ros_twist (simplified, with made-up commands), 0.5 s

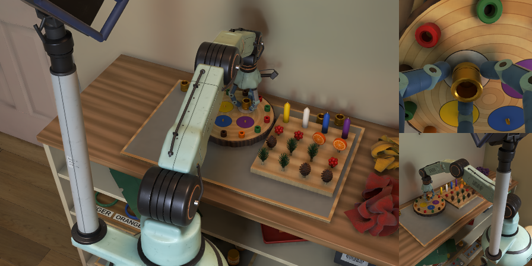R 652 91 59, 0 1 -100, -100 3 0, 37, tips 0 -27 146, 23 13 146, -23 13 146. Base. Camera -690 -456 1258, 64 35 -68, 45 -89 -4

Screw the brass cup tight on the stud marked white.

twist: {linear: {x: 0.000, y: 0.000, z: 0.000}, angular: {x: 0.00, y: 0.00, z: -0.36}}
gripper: {position: 0.025}
thumb: {thumb_x: 0.000, thumb_y: 0.017, thumb_z: 0.000}
index: {index_x: -0.005, index_y: -0.003, index_z: 0.001}
middle: {middle_x: 0.010, middle_y: -0.006, middle_z: 0.000}
cmd_vel: {linear: {x: 0.000, y: 0.000}, angular: {z: 0.000}}
